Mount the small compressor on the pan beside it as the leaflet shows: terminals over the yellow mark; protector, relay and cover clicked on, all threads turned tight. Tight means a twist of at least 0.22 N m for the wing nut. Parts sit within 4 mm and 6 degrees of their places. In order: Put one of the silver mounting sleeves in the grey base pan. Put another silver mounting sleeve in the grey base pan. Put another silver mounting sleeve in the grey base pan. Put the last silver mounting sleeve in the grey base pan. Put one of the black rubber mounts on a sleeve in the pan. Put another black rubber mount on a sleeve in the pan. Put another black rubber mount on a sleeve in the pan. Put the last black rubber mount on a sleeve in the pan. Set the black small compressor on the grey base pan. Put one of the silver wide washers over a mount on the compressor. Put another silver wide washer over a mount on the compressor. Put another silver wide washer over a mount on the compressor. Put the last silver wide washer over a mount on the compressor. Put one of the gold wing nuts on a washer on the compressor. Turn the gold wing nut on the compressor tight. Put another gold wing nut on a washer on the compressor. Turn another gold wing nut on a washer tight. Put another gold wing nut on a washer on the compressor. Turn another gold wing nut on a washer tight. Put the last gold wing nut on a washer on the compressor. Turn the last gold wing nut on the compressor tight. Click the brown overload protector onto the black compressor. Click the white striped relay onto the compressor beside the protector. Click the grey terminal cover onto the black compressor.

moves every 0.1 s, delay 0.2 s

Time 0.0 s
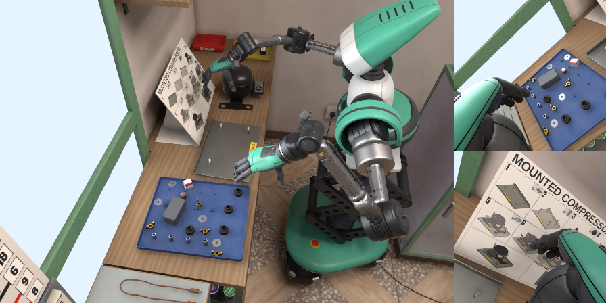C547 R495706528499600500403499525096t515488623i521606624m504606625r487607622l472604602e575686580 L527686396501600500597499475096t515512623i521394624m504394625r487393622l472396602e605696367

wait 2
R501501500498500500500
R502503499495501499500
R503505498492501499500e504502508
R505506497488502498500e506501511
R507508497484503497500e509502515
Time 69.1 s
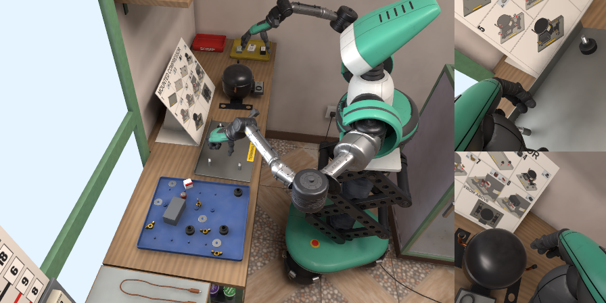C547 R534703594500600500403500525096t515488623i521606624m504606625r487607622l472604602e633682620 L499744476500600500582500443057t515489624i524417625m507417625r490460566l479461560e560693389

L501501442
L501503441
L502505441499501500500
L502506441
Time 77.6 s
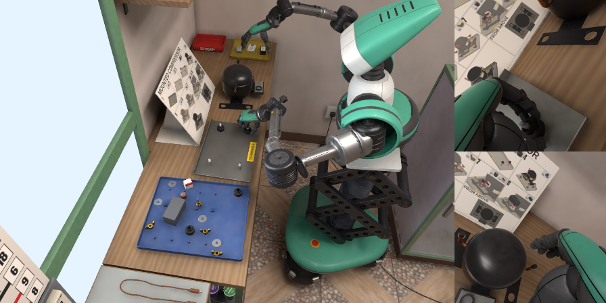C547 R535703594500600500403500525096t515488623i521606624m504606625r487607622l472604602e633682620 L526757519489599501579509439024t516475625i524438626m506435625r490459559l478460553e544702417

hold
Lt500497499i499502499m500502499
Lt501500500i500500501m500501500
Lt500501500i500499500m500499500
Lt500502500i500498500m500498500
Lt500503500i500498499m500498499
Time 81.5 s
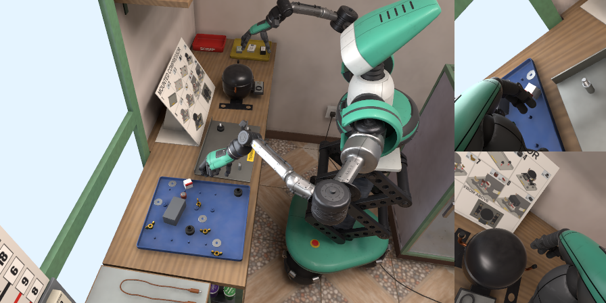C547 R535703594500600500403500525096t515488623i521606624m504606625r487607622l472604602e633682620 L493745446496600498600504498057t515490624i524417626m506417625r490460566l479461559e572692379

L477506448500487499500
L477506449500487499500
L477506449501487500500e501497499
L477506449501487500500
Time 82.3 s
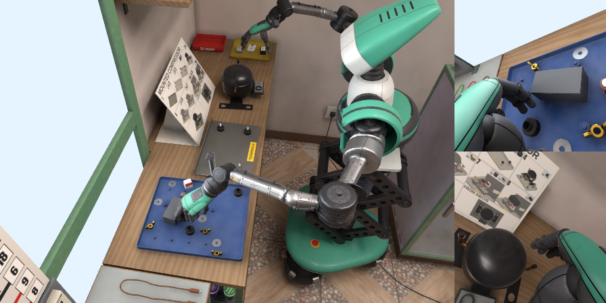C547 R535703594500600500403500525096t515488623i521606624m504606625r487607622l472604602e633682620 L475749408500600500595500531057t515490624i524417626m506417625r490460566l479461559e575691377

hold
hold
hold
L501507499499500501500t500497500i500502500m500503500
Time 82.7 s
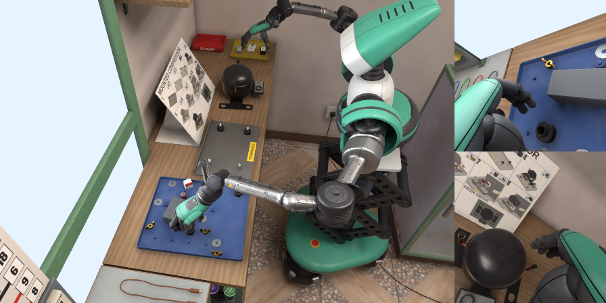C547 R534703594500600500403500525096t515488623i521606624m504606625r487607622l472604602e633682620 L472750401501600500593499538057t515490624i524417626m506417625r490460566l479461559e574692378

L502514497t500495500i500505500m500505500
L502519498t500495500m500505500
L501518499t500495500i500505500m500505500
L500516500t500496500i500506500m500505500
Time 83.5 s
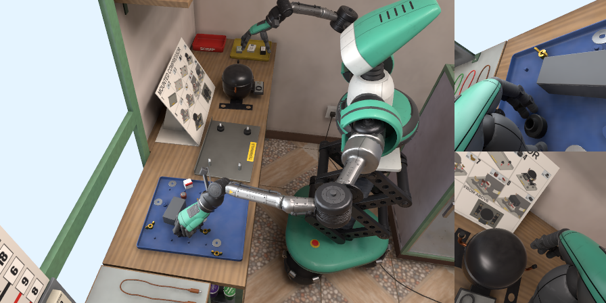C547 R534703594500600500403500525096t515488623i521606624m504606625r487607622l472604602e633682620 L472759400500600499593500538040t515482624i524427626m506427625r490460566l479461559e574693378

Lt500496500i500507500m500505500
Lt500496500i500507500m500505500
Lt500496500i500507499m500505500
Lt500495500i499502499m500505500
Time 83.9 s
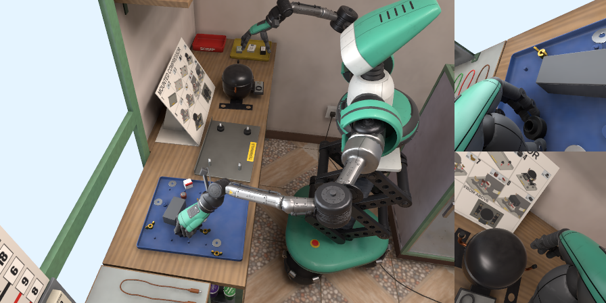C547 R534703594500600500403500525096t515488623i521606624m504606625r487607622l472604602e633682620 L472760400500600500593501538028t515477624i524435626m506433625r490460566l479461559e574693378

Lt500500499i499501499m500505500
Lt500496499i499504499m500501499
Lt500493499i499506499m500502499r500500497l500500498
Lt500493499i500504499m500500499
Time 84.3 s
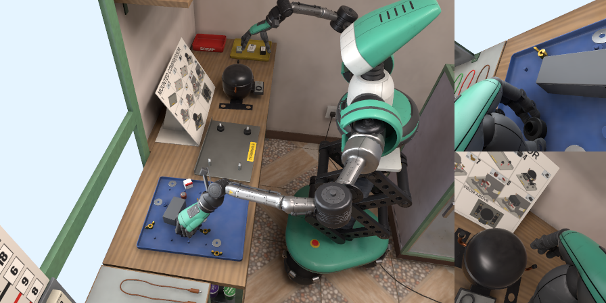C547 R535703594500600500403500525096t515488623i521606624m504606625r487607622l472604602e633682620 L472759400500600500593501538025t515477624i524437625m506437626r490460566l479461559e574693378

L502494505500501500500r500500497l500500497
L503485515500503500500t501494499i500503499m500501499r500500497
L506478529500507500500t501495499m500502499l500499498
L509479542500511500500
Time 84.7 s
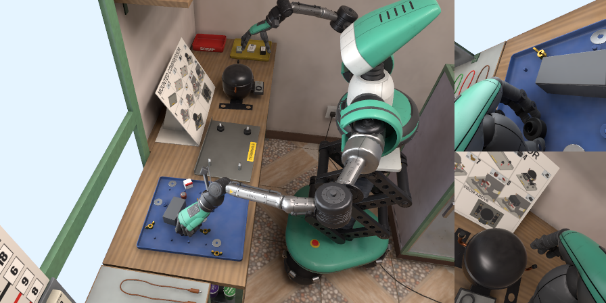C547 R534703594500600500403500525096t515488623i521606624m504606625r487607622l472604602e633682620 L472758401500600500593501537024t514476624i524438625m506436625r490460563l478461557e574693378

L511482551500514500500
L511483555500515500500t501494499i499504499r500499499e492497505
L511484556500515500500l501500499e489495507
L511486556500515500500r500499499
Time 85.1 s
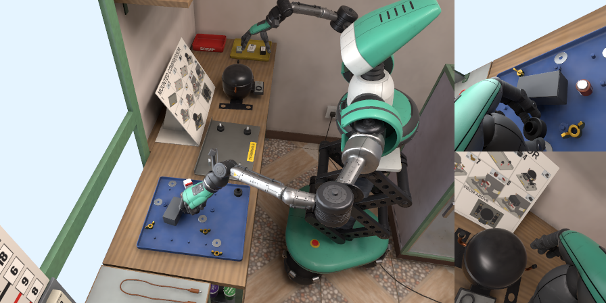C547 R535703594500600500403500525096t515488623i521606624m504606625r487607622l472604602e633682620 L476750418499600499598501522024t514476624i524438625m506436625r490460561l478460555e574692378

L511488556500515500500r499499499
L511490556500514500500l500500499
L511491557501514500500r500500499
L512493557500514499500
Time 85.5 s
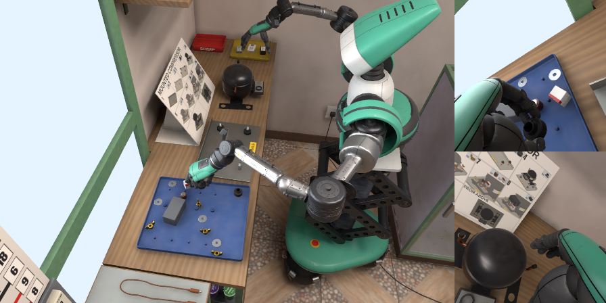C547 R535703594500600500403500525096t515488623i521606624m504606625r487607622l472604602e633682620 L480745440499600499600502502024t514476624i524438625m506436625r490458560l479460554e569691381

L511496552500514500500
L508501542500511500500
L506505527501507500500e490501511
L503503513e495498505
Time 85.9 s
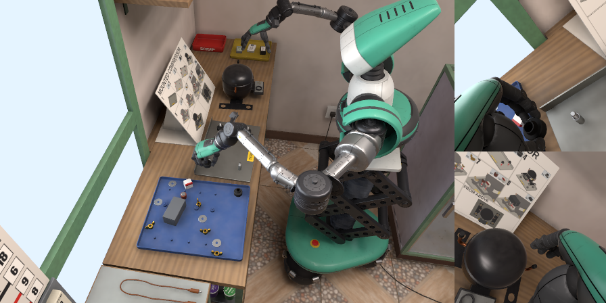C547 R534703594500600500403500525096t515488623i521606624m504606625r487607622l472604602e633682620 L485743462498600499598501483024t514476624i524439625m506436625r490459559l479460554e561692387

hold
hold
hold
hold
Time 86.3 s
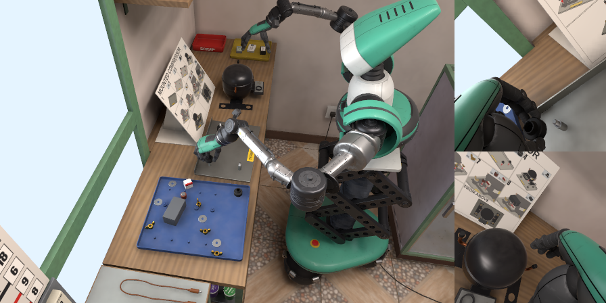C547 R535703594500600500403500525096t515488623i521606624m504606625r487607622l472604602e633682620 L486744467499600500598501478024t514476624i524439625m506436625r490459559l479460554e559692390

hold
L500503506500501498500
L500505512500501496500
L501506516500500495500
L501506515499500495500
L499507510499500495500
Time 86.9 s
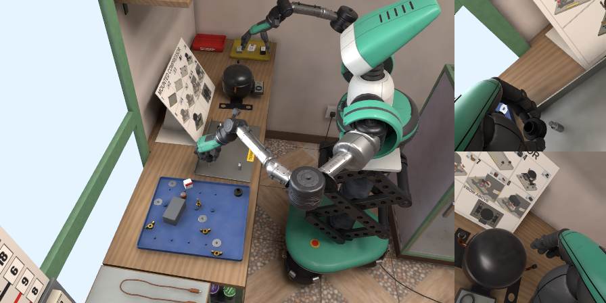C547 R535703594500600500403500525096t515488623i521606624m504606625r487607622l472604602e633682620 L486745469501600500597499478024t514476624i524439625m506436625r490459559l479460554e557693392

L498509504499500494500t502494499
L498509500499500494500
L498508500499500495500
L498507500499500497500
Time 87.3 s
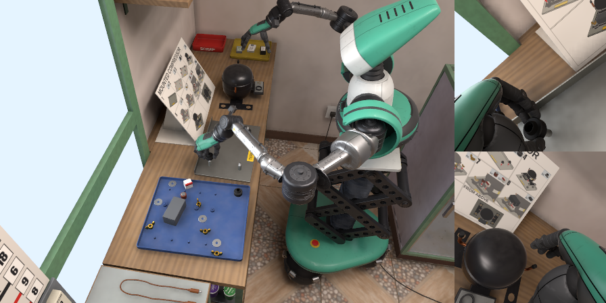C547 R535703594500600500403500525096t515488623i521606624m504606625r487607622l472604602e633682620 L486748474509600499597491478024t515476624i524439625m506436625r490459559l479460554e553694397

L499505499
L501503499
L503501501
L503501500
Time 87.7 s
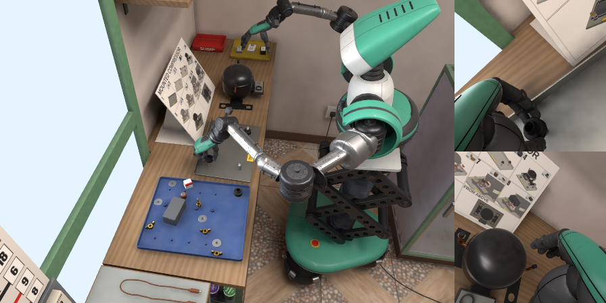C547 R534703594500600500403500525096t515488623i521606624m504606625r487607622l472604602e633682620 L485751473514599498597486478024t515476624i524438626m506436625r490459559l479460554e552694399

L503500498
L504500499501500502500
L505501501501500504500
L504501500501500506500
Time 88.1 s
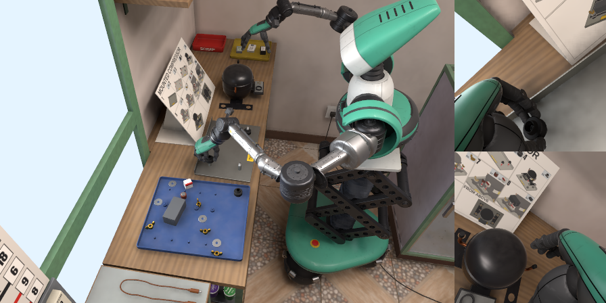C547 R534703594500600500403500525096t515488623i521606624m504606625r487607622l472604602e633682620 L486751473514599498597486478024t515476624i524437626m506436625r490459559l479460554e552695398

L502502499501500507500
L501506499502500506500
L501509500501500504500
L501511500
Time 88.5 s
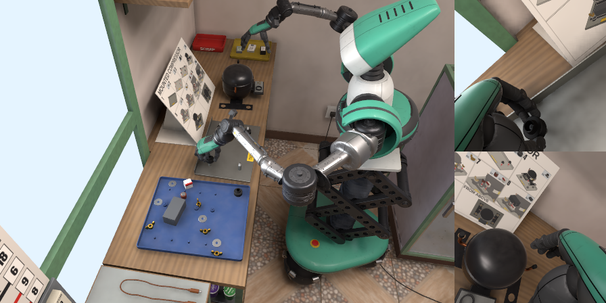C547 R534703594500600500403500525096t515488623i521606624m504606625r487607622l472604602e633682620 L486752473506600499597494478024t516475624i524437626m506435625r490459559l479460554e554695396

L501511501500500501500
L501509500
L501507500
L500504500
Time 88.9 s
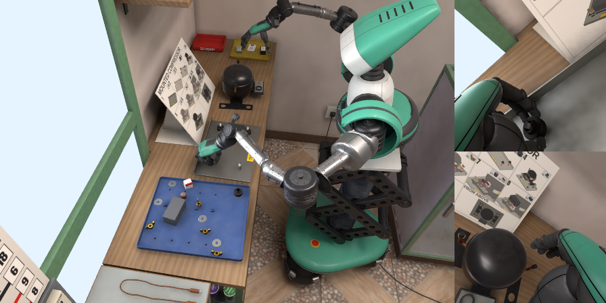C547 R534703594500600500403500525096t515488623i521606624m504606625r487607622l472604602e633682620 L486755473502600500598498478024t515476624i524438626m506436625r490459559l479460554e555697395

hold
hold
Lt500494499m500504499
hold
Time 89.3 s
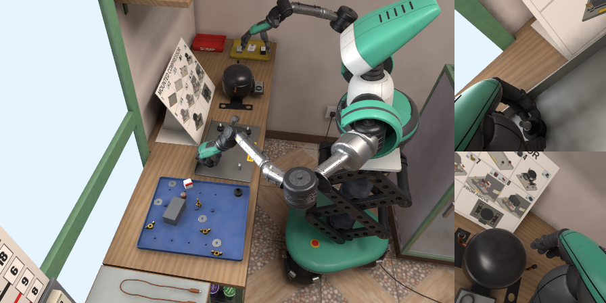C547 R535703594500600500403500525096t515488623i521606624m504606625r487607622l472604602e633682620 L486757473502600500598498478024t515476624i524438626m506435625r490459559l479460554e555698395

Lt500497500i500502500m500502500
Lt501500500i500499500m500499500
Lt500501500
Lt500501500i500498500m500498500
Lt500502500i500498500m500498500
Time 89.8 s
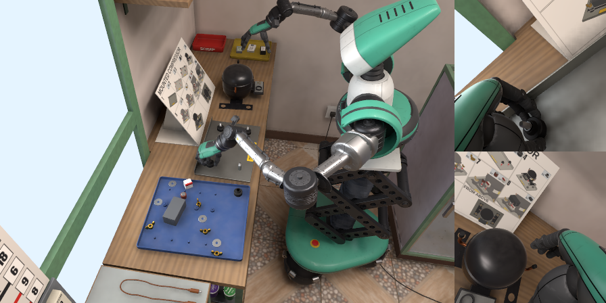C547 R534703594500600500403500525096t515488623i521606624m504606625r487607622l472604602e633682620 L486757473502600500598498478025t515476625i524438626m506436626r490459559l479460554e555698395

Lt500503500i500497500m500497500
Lt500508500i500486500m500491500r500500502l500500502
Lt500512500i500478499m500486500l500500503
Lt500511500i500477498m500485500l500500503
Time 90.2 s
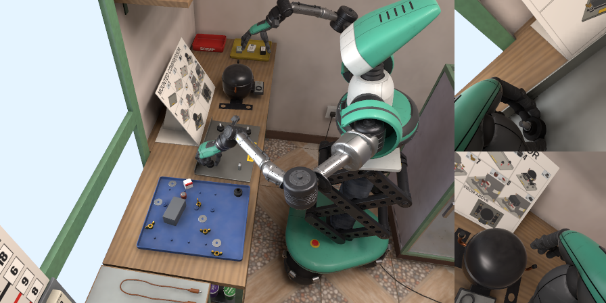C547 R535703594500600500403500525096t515488623i521606624m504606625r487607622l472604602e633682620 L486757473502600500598498478029t515478625i524435626m506433626r490459559l479460554e555698395

Lt500505500i498483498m500484500r500500502l500500502
Li499494499m500483500l500500502
Lm500483500r500500502
Lm500483500r500500502
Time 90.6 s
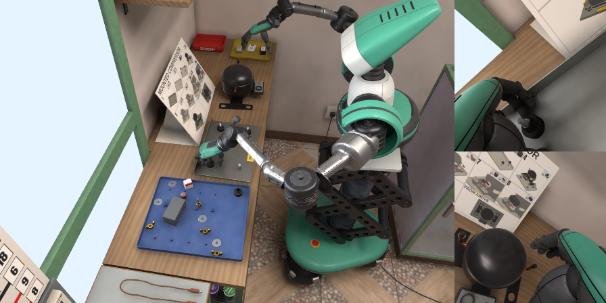C547 R535703594500600500403500525096t515488623i521606624m504606625r487607622l472604602e633682620 L488758473502600500598498478054t515490625i524415625m506426625r490459562l478460557e555698395

L495499500i500498501m500482501l500500501
Li500499501m501481501r500500502
Li500501501m501481501
Li500503500m501480500r500501501l501501501
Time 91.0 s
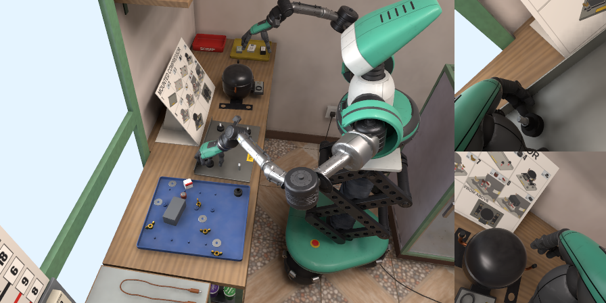C547 R535703594500600500403500525096t515488623i521606624m504606625r487607622l472604602e633682620 L488757473502600500598498478056t515489625i523413624m506423624r490459564l478460558e555698395

Li500504500r500501501
Lm500480499
Li500502500m500480499
L495494500
L495483499
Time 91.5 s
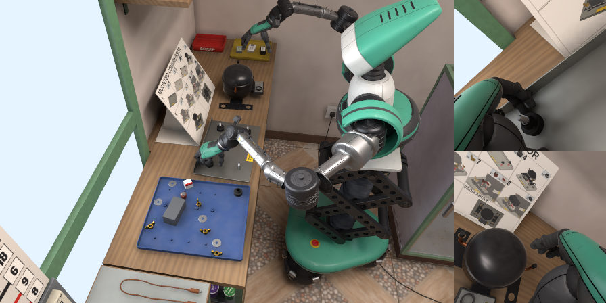C547 R535703594500600500403500525096t515488623i521606624m504606625r487607622l472604602e633682620 L488757473502600500598498478057t515489625i523416625m507420625r490460566l479461560e555698395

L500474493500502500500e505487492
L510472484500505500500m499490500
L521477474500507500500m499505501
L528485466500509500500m500514501
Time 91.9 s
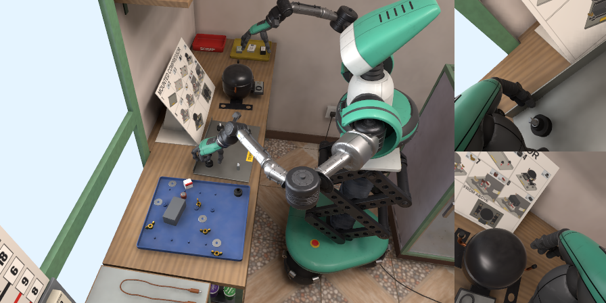C547 R534703594500600500403500525096t515488623i521606624m504606625r487607622l472604602e633682620 L488751472501600500597499477065t515489625i523417625m507401624r490460566l479461560e556695394

L531492462500510500500m500514501
L532498461500510500500m500509500
L532503461500510500500m500504500
L532507461500510500500
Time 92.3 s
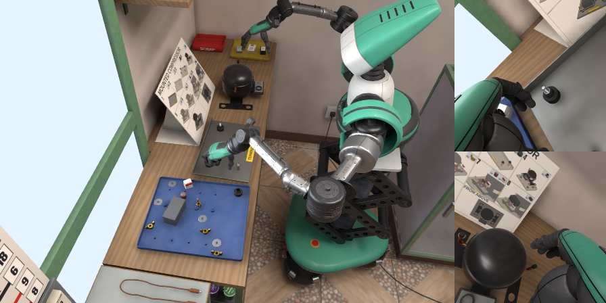C547 R535703594500600500403500525096t515488623i521606624m504606625r487607622l472604602e633682620 L499745458500600500594500465059t515489625i523417625m506414626r490460566l479461560e569692381

L529510464500509500500
L525511469500508500500
L517509479500506500500
hold
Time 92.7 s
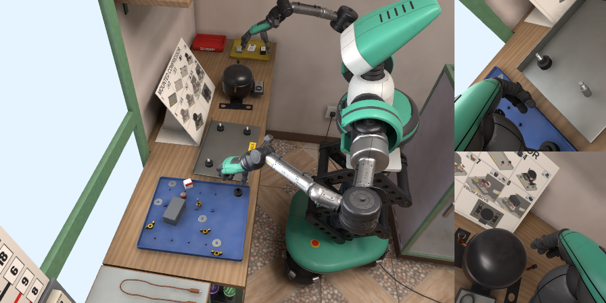C547 R535703594500600500403500525096t515488623i521606624m504606625r487607622l472604602e633682620 L510748445500600500589500454058t515489625i523417625m506417625r490460566l479461560e588689371

hold
hold
hold
L501506498t500498500i500503500m500503500
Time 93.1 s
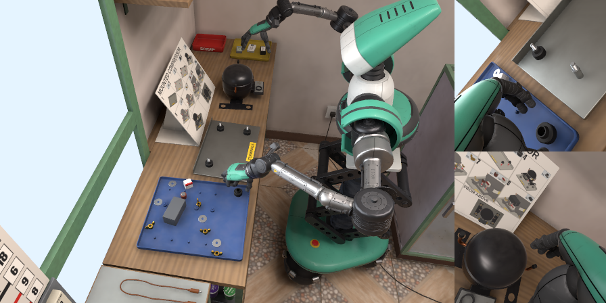C547 R535703594500600500403500525096t515488623i521606624m504606625r487607622l472604602e633682620 L514750440500600500586500449057t515489625i523417625m506417625r490460566l479461560e595687369

L501513497t500496500i500505500m500505500
L501519497i500505500m500505500
L500519498t500496500i500505500m500505500
L500516499500499500500t500496500i500505500m500505500
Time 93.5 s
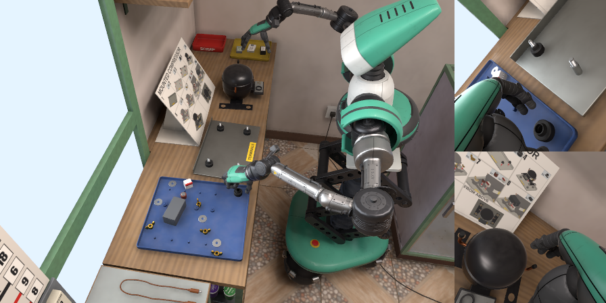C547 R535703594500600500403500525096t515488623i521606624m504606625r487607622l472604602e633682620 L514753439500600500586500449052t515487625i523420625m506420626r490460566l479461560e595687369

L500511500t500496500i500505500m500505500
Lt500496500i500505500m500505500
Lt500496500i500505500m500505500
L501500500t500495500i500504500m500505500
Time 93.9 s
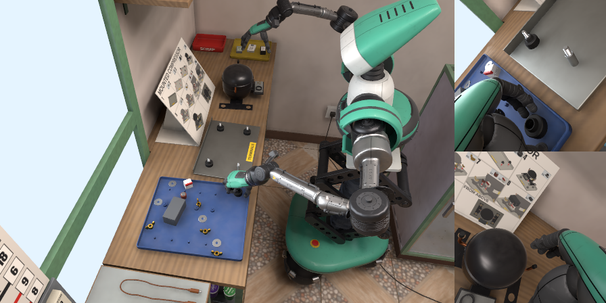C547 R534703594500600500403500525096t515488623i521606624m504606625r487607622l472604602e633682620 L514759439500600500587500450043t515483625i523425625m506425626r490460566l479461560e594688369

Lt500495500i500505500m500505500
Lt500495500i500505500m500505500
Lt500494500i500505500m500505500
Lt500494500i500505500m500506500
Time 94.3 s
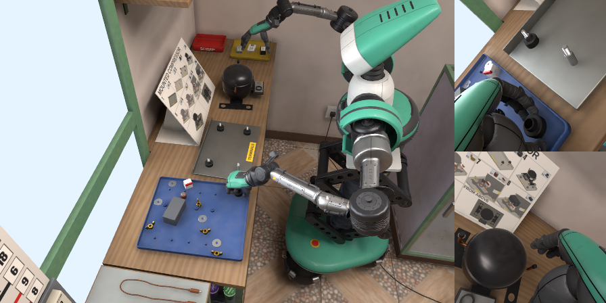C547 R535703594500600500403500525096t515488623i521606624m504606625r487607622l472604602e633682620 L514759439500600500587500450031t515478625i523432625m506432626r490460566l479461560e594688369

Lt500498500i500505500m500506500
Lt500494499i500501500m500502499
Lt500491498i500501499m500502498r500500497l500500498
Lm500501498
Lt500496499i500501500m500501500r500500499l500500499
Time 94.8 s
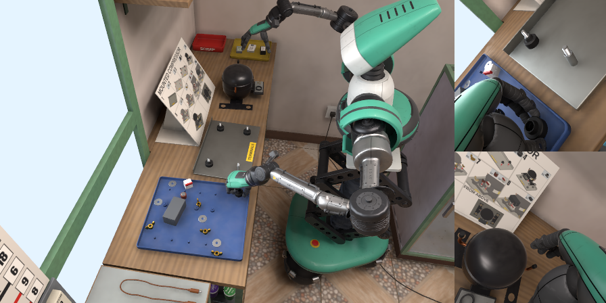C547 R535703594500600500403500525096t515488623i521606624m504606625r487607622l472604602e633682620 L514759439500600500587500450026t515477625i524436626m506437626r490460566l479461560e594688369

Lt500502501m500501501r500500502l500500502
Lt500503501i500500501m500500501l500500502
Lt500504500i500499500m500499500
Lt500504500i500498500m500498500
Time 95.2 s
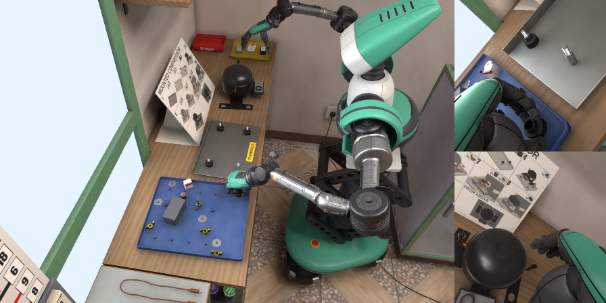C547 R535703594500600500403500525096t515488623i521606624m504606625r487607622l472604602e633682620 L514759439500600500587500450025t515475625i524435626m506435626r491460564l479461558e594688369

Lt500505500i500497500m500497500
Lt500509500i500491500m500490500
Lt500515499i500487499m500486499
Lt500518498i500486499m500485499
Lt500515498m500489499
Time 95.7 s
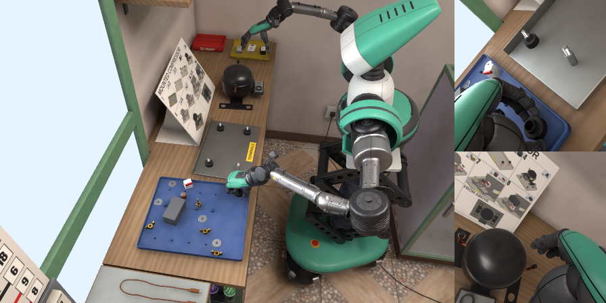C547 R535703594500600500403500525096t515488623i521606624m504606625r487607622l472604602e633682620 L514759439500600500587500450034t515480625i524431626m506432626r490460566l479461560e594688369

Lt500515498m500495500
Lt501513499m500499500
L502495499m500501500
L501487499
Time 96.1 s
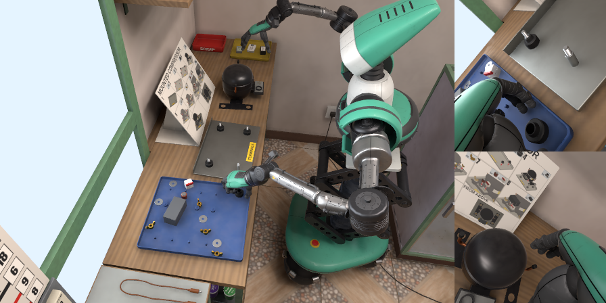C547 R534703594500600500403500525096t515488623i521606624m504606625r487607622l472604602e633682620 L514759439500600500587500450059t514491623i524417625m506416625r490460566l479461560e593688369

L501479500t502508500
L501475500t502505500
L500479500t501496501
L500489500t500490501
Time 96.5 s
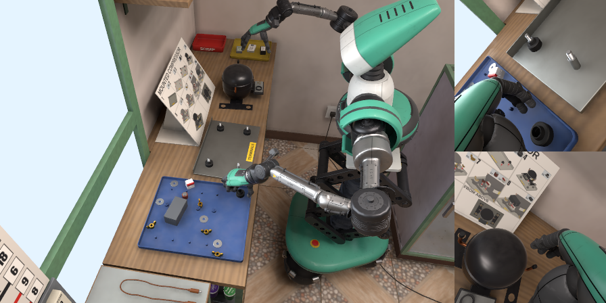C547 R534703594500600500403500525096t515488623i521606624m504606625r487607622l472604602e633682620 L514755439500600500587500450067t515499623i524417625m506417625r490460566l479461560e595687369

Lt499490501
hold
hold
L503506499500504500500t500498500i500503500m500503500
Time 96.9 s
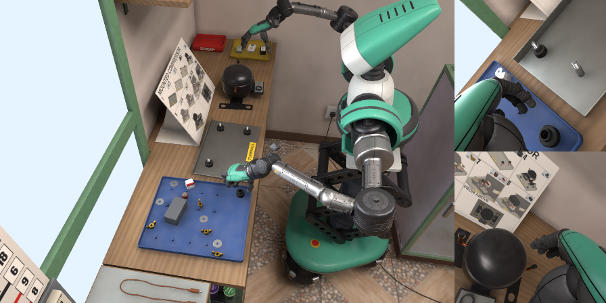C547 R535703594500600500403500525096t515488623i521606624m504606625r487607622l472604602e633682620 L514750439500600500587500450061t516493624i524417625m506417625r490460566l479461560e596687368

L506514497500507500500t500496500i500505500m500505500
L506519496500506500500t500496500i500505500m500505500
L503519498t500496500i500505500m500505500
L501515499500501500500t500496500i500505500m500505500
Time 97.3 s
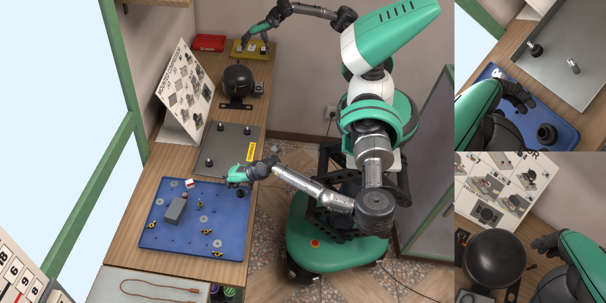C547 R535703594500600500403500525096t515488623i521606624m504606625r487607622l472604602e633682620 L515751439500600500585500447056t515490624i524418625m506418625r490460566l479461560e596687368

L501512500t500496500i500505500m500505500
Lt500496500i500505500m500505500
L500502500t500496500i500504500m500505500
Lt500496500i500504500m500505500
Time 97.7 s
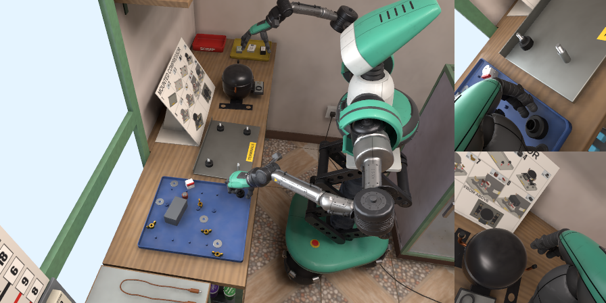C547 R534703594500600500403500525096t515488623i521606624m504606625r487607622l472604602e633682620 L516759438500600500583500444043t515484624i524426625m506426625r490460566l479461560e596687368

Lt500495500i500504500m500505500
Lt500495500i500504500m500505500
Lt500495500i500504500m500505500
Lt500495500i500504500m500505500
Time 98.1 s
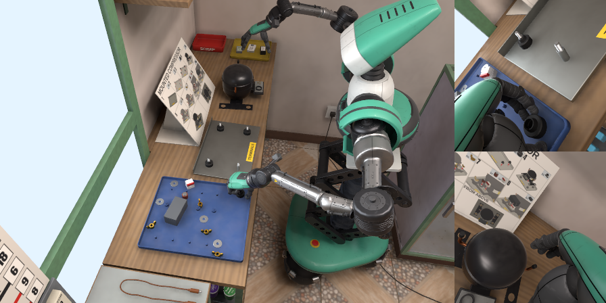C547 R535703594500600500403500525096t515488623i521606624m504606625r487607622l472604602e633682620 L516759438500600500583500444034t515480625i524431625m506432625r490460566l479461560e596687369

Lt500494500i500504500m500505500
Lt500497500i500504500m500505500
Lt500496499i500501500m500501499
Lt500492498i499502499m500503498r500500498l500500498
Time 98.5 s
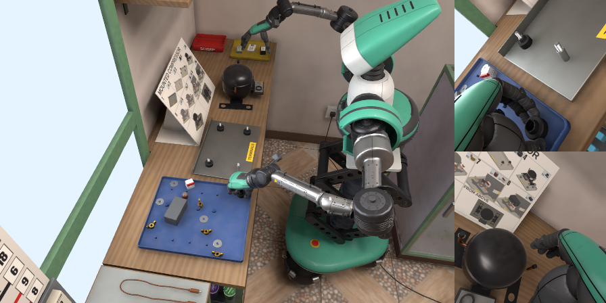C547 R535703594500600500403500525096t515488623i521606624m504606625r487607622l472604602e633682620 L516759438500600500583500444025t515477625i524435625m506437626r490460566l479461560e596687369

L500492502500501500500m500502498r500500497
L499478506500502500500t500491498i499503499m500504499l501500497
L498465515500505500500t500493499r500500497
L496459525500509500500r499500497l501499498
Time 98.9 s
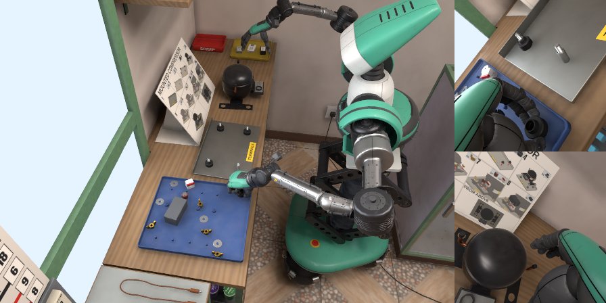C547 R534703594500600500403500525096t515488623i521606624m504606625r487607622l472604602e633682620 L516758438500600500582500443024t515475624i523436625m506437625r491460564l478461558e596687369

L495464537500511500500l500500498
L493476546500511500500
L493491547500510499500r500499498l500499498
L494503540500509499500e465505515
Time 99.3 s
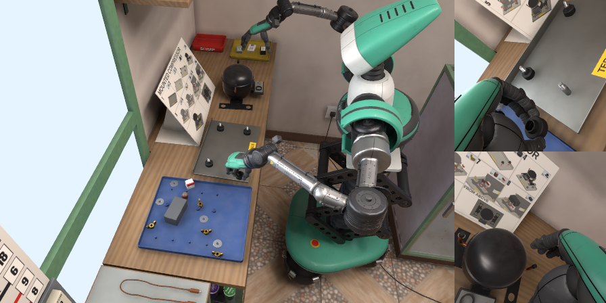C547 R535703594500600500403500525096t515488623i521606624m504606625r487607622l472604602e633682620 L514743450500600500575500434023t515475625i523436625m506438626r490460561l479460555e591688370

L497508527500506500500
L498504513
hold
hold
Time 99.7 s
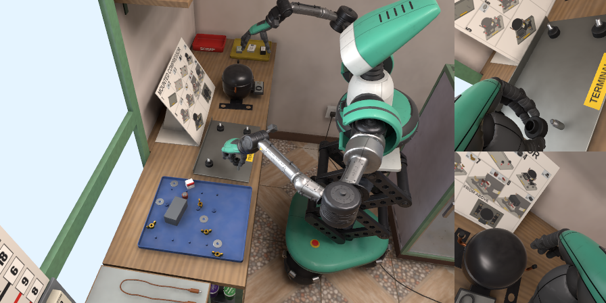C547 R534703594500600500403500525096t515488623i521606624m504606625r487607622l472604602e633682620 L512744464501600499567499426023t515475625i523436625m506438626r490459559l479459554e577690376

hold
L506504506
L510508512
L508510511498500499500
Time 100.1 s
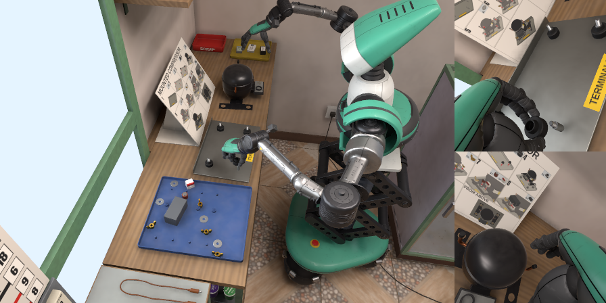C547 R535703594500600500403500525096t515488623i521606624m504606625r487607622l472604602e633682620 L512744464500600499567499426023t515475625i523436625m506438626r490459559l479459554e576690376

L502509506496500497500
L499509502495500496500
L498509501496500496500
L498508500497500498500
